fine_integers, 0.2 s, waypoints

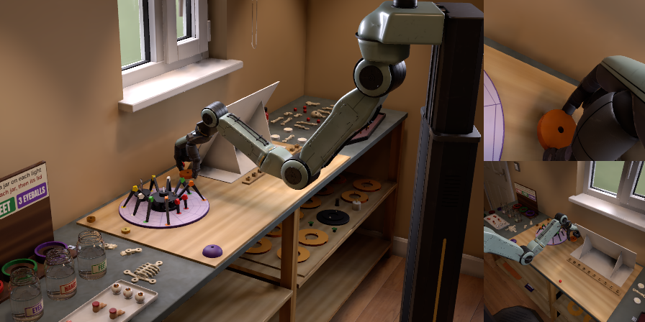R 671 -319 57, 0 0 -100, 75 -66 0, 33, tips 20 21 148, 19 92 150, 8 53 80, -13 49 72. Base. Camera 281 1857 979, 9 -92 -37, -100 -10 1
67061,-31908,5717,28656,12863,-37,3279,1954,2070,14845,1920,9224,14976,808,5294,8046,-1334,4915,7179,0,0,0

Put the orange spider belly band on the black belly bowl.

68977,-29438,9489,28019,14275,-6,1789,1989,3193,14743,2071,8116,14893,808,5293,7753,-1332,4997,6928,1,1,-4
